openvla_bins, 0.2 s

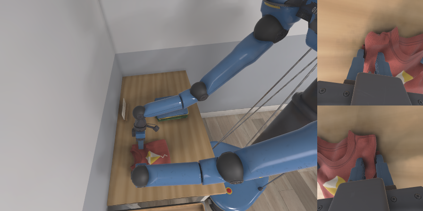R -103 230 860, -4 86 51, -11 -51 85, 25. L -88 351 754, -10 40 91, -6 -92 39, 25. Base. Camera 815, -6 -65 -76

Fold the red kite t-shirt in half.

128 129 127 129 128 128 59 128 128 129 128 128 128 62 128 128 128
